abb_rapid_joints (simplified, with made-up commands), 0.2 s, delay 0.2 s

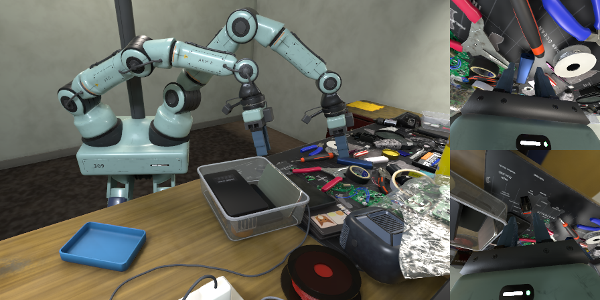R joints -66 70 10 49 -33 63 14, 209 416 916, 19 25 -95, -91 41 -7, 34. L joints 50 15 -20 91 12 33 -12, 158 689 885, 16 33 -93, -90 43 0, 42. Torso joints 280. Camera 956 229 1257, -90 9 -42, 9 100 3
T_ROB_R: MoveAbsJ [-65.8,69.9,10.0,48.8,-32.6,62.9,13.8], v10, fine, tool0;
T_ROB_R: g_MoveTo 34.1;
T_ROB_L: MoveAbsJ [50.1,14.6,-19.6,90.6,12.1,32.7,-12.4], v10, fine, tool0;
T_ROB_L: g_MoveTo 42.0;
Set_torso [280.0];

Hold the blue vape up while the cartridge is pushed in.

T_ROB_R: MoveAbsJ [-65.5,70.3,9.6,50.3,-32.9,61.1,14.5], v30, fine, tool0;
T_ROB_L: MoveAbsJ [50.2,14.5,-19.6,91.1,12.2,32.2,-12.6], v10, fine, tool0;
T_ROB_L: g_MoveTo 39.0;
